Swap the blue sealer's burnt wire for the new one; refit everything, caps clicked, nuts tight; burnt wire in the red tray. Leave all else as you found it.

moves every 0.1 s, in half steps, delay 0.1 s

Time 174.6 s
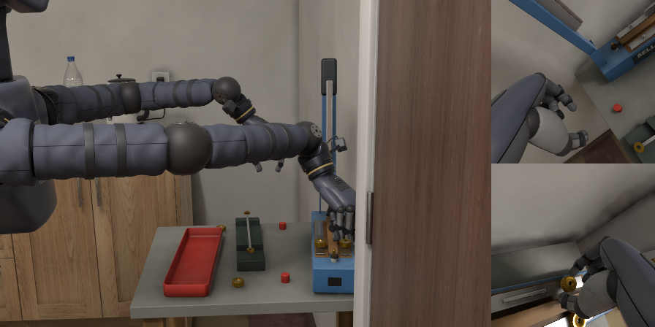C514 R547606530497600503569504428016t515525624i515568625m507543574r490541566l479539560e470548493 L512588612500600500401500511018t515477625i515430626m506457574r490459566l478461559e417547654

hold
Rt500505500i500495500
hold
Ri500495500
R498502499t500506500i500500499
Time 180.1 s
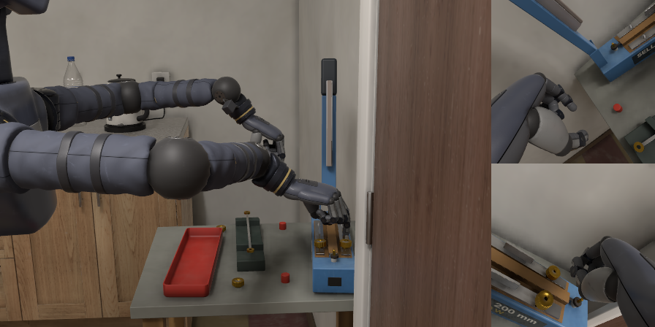C514 R539601525531595497595469489000t526573602i514573626m506544574r490540566l479540559e472547455 L512588612500600500401500511018t515477625i515430626m506457574r490459566l478461559e417546654

hold
R500502500
R500514500
R498526499
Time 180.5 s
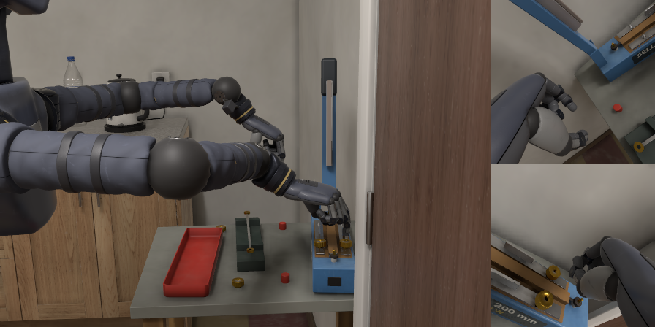C514 R539601525531595497594469489000t526574602i514573626m506543574r490540566l479540559e472547455 L512588612500600500401500511018t515477625i515430626m506457574r490459566l478461559e417546654

R498528499
R500526500
R500518504
R503508508
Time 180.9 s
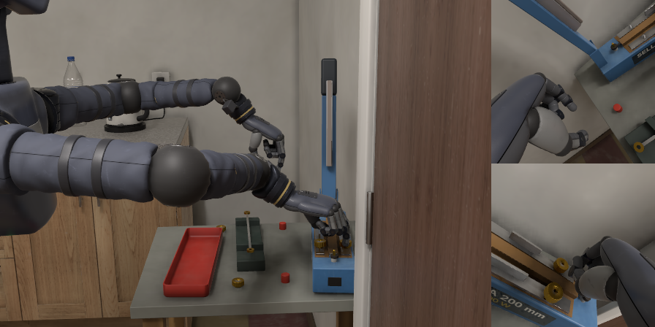C514 R539607525531595497595469489000t526574601i514573626m506543574r490540566l479540559e472550456 L512588612500600500401500511018t515477625i515430626m506457574r490459566l478461559e417546654

R513500510
R521500512
R519500520
R513500528
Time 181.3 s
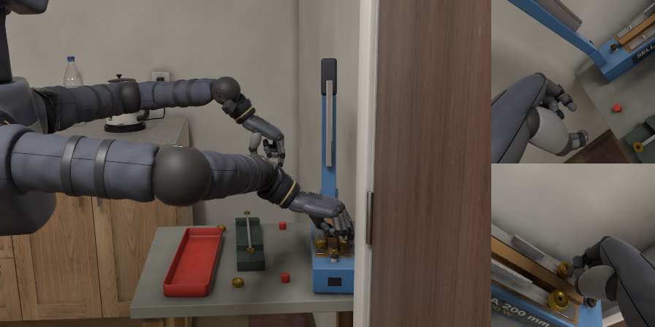C514 R542608527530595496594469488000t526574601i514573626m506543574r490540566l479540559e472551458 L512588612500600500401500511018t515477625i515430626m506457574r490459566l478461559e417546654

R503498532
R492498532
R482498525
R475498517
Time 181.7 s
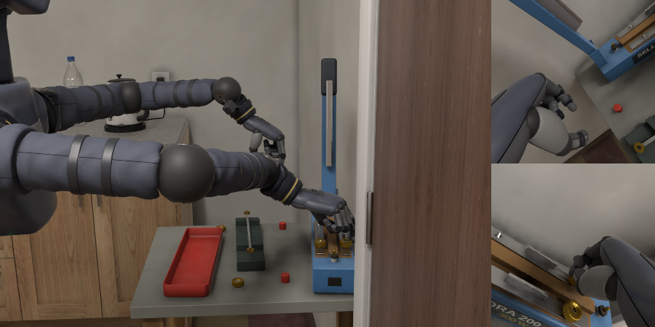C514 R543608533530595497595469489000t526575601i514576626m506543574r490540566l479540559e473552464 L512588612500600500401500511018t515477625i515430626m506457574r490459566l478461559e417546654

R471498504
R473500492
R480500482
R488500474
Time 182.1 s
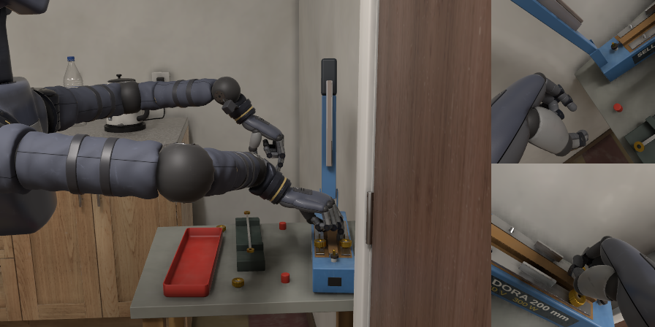C514 R537608534531595497595469490000t526575601i514574626m506543574r490540566l479540559e473552463 L512588612500600500401500511018t515477625i515430626m506457574r490459566l478461559e417546654

R496500470
R505500469
R516500474
R525500479
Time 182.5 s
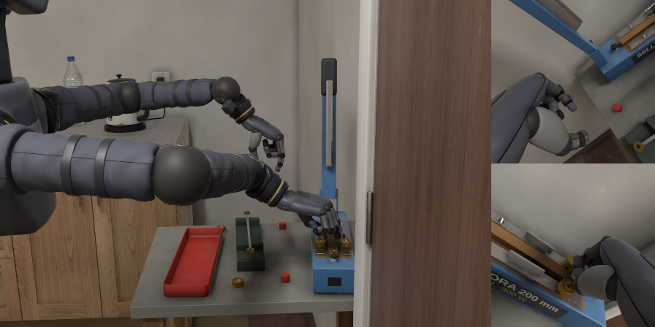C514 R536608529531595497595469490000t527574601i515570625m506543574r490540566l479540559e472551458 L511588612500600500401500511018t515477625i515430626m506457574r490459566l478461559e417546654

R530502492
R531500505
R523500517
R514500526
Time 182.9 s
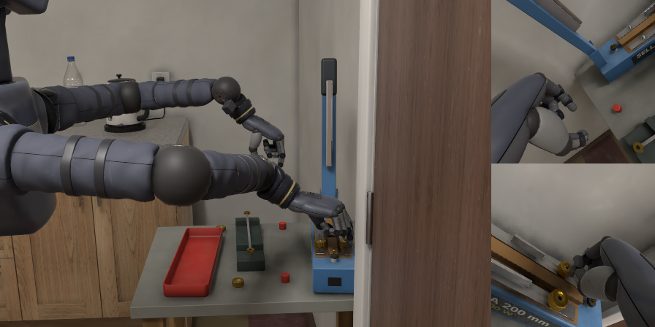C514 R542608527530595496594469488000t526575600i514572626m506543574r490540566l479539559e472551458 L512588612500600500401500511018t515477625i515430626m506457574r490459566l478461559e417546654

R503498532
R493498534
R483498527
R476500520
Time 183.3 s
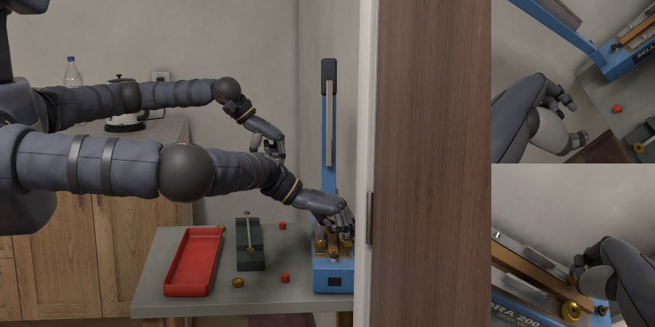C514 R544608532530595496594469488000t526576599i513576626m506543574r490540566l479540559e473551464 L512588612500600500401500511018t515477625i515430626m506457574r490459566l478461559e417546654

R471500506
R472498494
R480498482
R488500474
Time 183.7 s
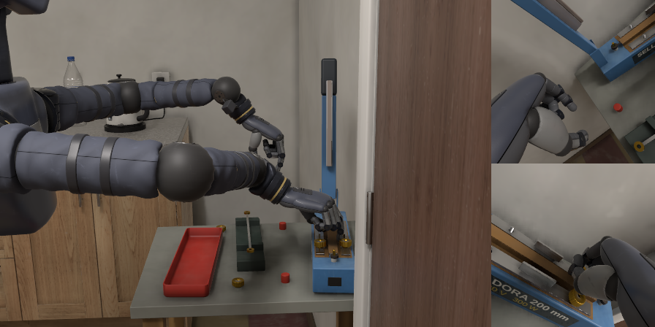C514 R537608534531595497595469490000t527576600i514573626m506543574r490540566l479540559e473551464 L512588612500600500401500511018t515477625i515430626m506457574r490459566l478461559e417546654

R496502470
R506500468
R516500474
R525500483
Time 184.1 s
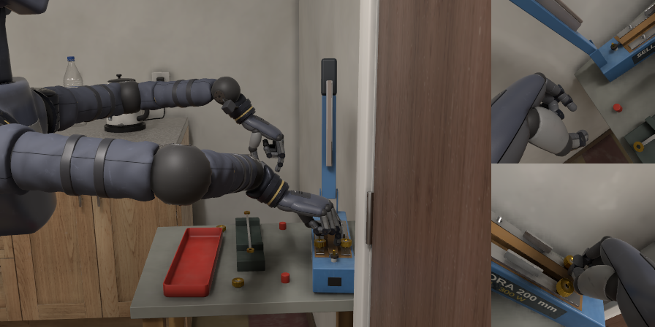C514 R537608528531595497595469489000t527575600i514570625m506543574r490540566l479540559e472551458 L511588612500600500401500511018t515477625i515430626m506457574r490459566l478461559e417546654

R529500496
R528500506
R522500519
R513500528
